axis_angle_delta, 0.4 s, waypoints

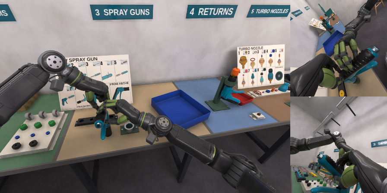R 478 70 948, 17 93 -33, 42 23 88, 25, tips 15 25 124, 24 66 125, 6 65 125, -10 43 56, -22 42 51. L 531 79 949, 1 1 -100, -15 99 1, 2, tips 15 -35 124, 16 -59 125, 6 -44 74, -10 -40 66, -21 -39 59. Base. Head -11 35. Camera 109 -17 1284, 80 -16 -58, -20 -98 0

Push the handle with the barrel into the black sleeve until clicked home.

right position: 0.0 -0.1 -0.1; rotation: 0.28 -0.95 -0.12 0.1; gripper: 1.0; thumb: 0.2 3.6 -1.4; index: -0.2 -1.8 -0.7; middle: 0.0 -1.5 -0.7; ring: 0.0 -0.1 0.0; little: 0.0 0.0 0.0
left position: 0.0 0.0 -1.0; gripper: 0.1; thumb: 0.0 0.0 0.0; index: 0.0 0.0 0.0; middle: 0.0 0.0 0.0; ring: 0.0 0.0 0.0; little: 0.0 0.0 0.0
base: 0.0 0.0 0.0
